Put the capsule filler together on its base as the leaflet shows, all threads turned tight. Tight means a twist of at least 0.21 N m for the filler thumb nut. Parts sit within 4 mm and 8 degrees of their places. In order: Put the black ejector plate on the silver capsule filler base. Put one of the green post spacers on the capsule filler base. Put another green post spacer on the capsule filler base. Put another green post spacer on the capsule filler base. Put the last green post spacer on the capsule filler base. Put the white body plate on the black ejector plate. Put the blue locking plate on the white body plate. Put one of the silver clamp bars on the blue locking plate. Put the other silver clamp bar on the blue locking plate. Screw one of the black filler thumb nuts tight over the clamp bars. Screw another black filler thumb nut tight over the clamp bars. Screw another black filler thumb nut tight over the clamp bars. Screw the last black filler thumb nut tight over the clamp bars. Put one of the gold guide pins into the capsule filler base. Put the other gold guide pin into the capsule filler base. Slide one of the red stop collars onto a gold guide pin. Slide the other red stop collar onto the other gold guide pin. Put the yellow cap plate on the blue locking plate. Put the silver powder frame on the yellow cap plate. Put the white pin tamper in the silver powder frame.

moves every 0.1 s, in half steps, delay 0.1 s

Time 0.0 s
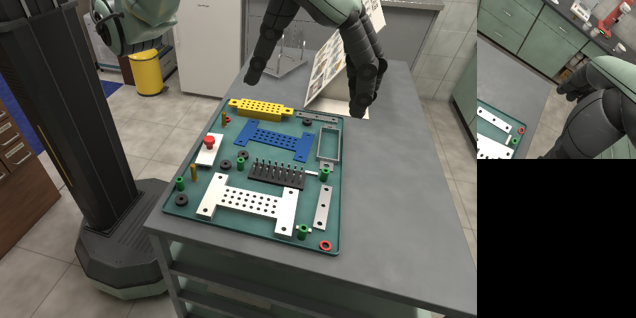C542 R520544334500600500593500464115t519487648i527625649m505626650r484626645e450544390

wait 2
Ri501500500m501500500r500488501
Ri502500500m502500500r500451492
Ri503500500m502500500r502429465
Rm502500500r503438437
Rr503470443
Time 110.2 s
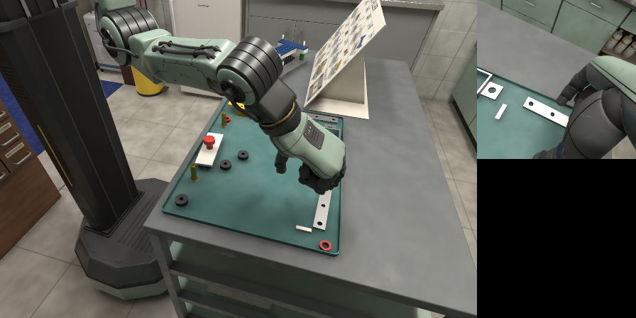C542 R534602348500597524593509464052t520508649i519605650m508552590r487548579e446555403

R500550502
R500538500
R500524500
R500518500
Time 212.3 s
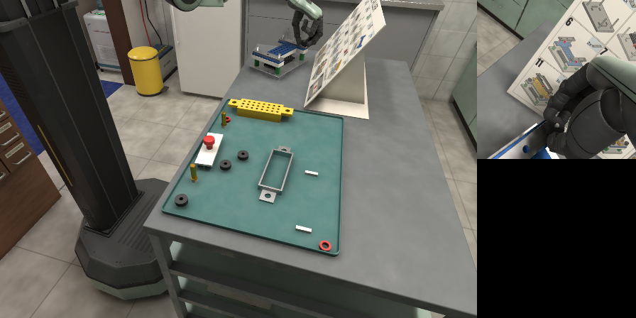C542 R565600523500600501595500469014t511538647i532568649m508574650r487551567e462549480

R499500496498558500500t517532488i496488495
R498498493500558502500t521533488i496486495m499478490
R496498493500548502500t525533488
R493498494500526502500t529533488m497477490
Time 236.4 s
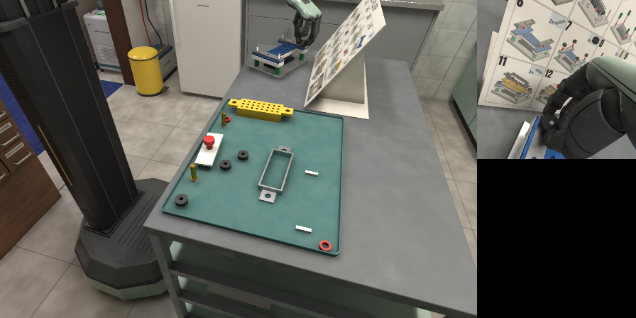C542 R564599521500600500570500429011t516538648i533572651m507564649r487552568e469537491

R508500508t501500500i501500500m501500500
Rt500499500i501500500m501501500
Ri501501500
Rt501500500m501501500
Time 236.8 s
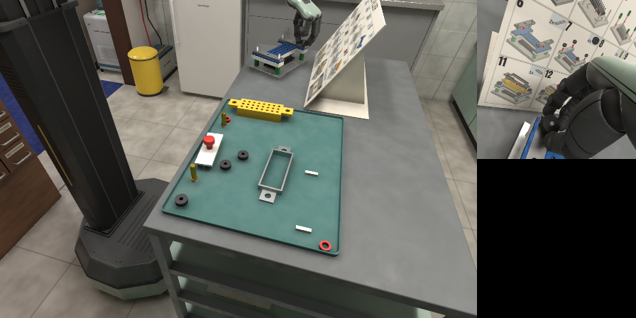C542 R564599521499600500570500429014t515536648i534574651m508565649r487552568e470536491

Rt502499500i499502500m500502500
R506500510500500498500t502495500i499506500m500507500r500499501
Rt504491501i498509499m500516500r500498505
R506500508t506488501m501519499r500499506
Rt505490501i498504499m501517499r500499506
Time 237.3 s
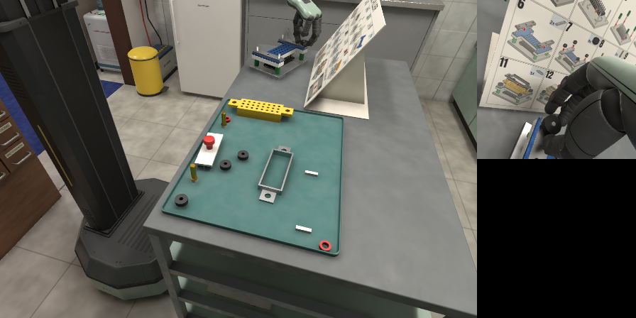C542 R565599522500600500570500428029t517531648i532581650m508576649r487550571e470536491

Rt504493500i499500500m500505500r500499506
Rm500498501r500498505
Rt501498500m500495501r500499504
Rt500500501
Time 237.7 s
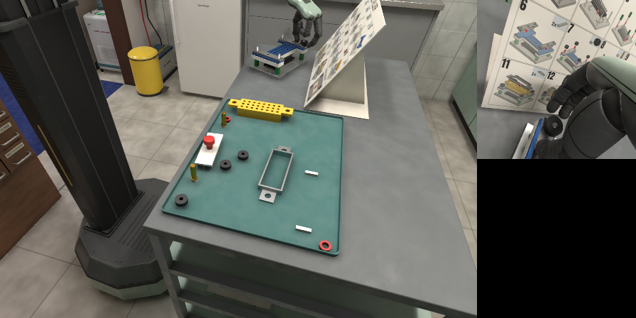C542 R565599522500600500570500428041t522523648i531582650m508585649r487549578e470536491

Rt499501501
R500500500t499502501r500500501
Rt499503500
Rt498503500
Rt498504499
hold
Rt498503499
Rt499502500
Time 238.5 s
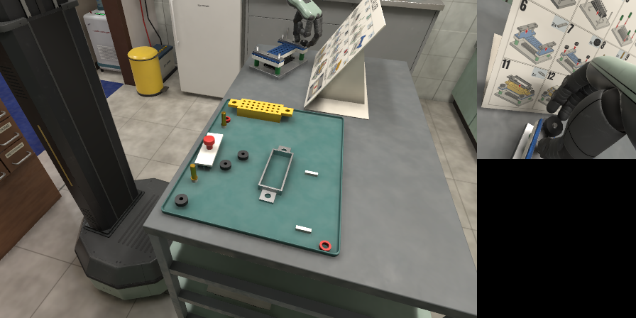C542 R565599522500600500570500428036t520527648i531582650m508582650r487549580e470536491

R500498500
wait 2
R500500500500496500500
R500500500500476500500t500501500
R500500498500454500500
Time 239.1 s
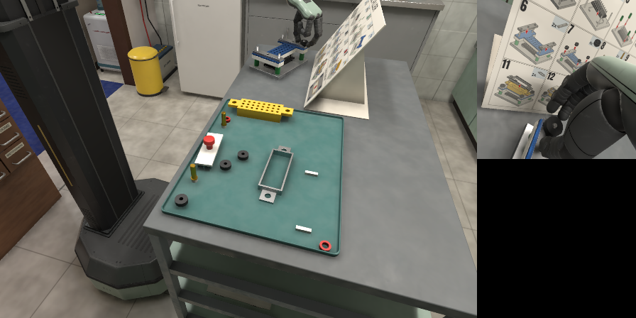C542 R565599522500600500571500429035t519529649i531582650m508582650r487549580e470536491

R500500498500442500500
R500500498500438500500t500501500
R500500498500436500500
R500500500500434500500
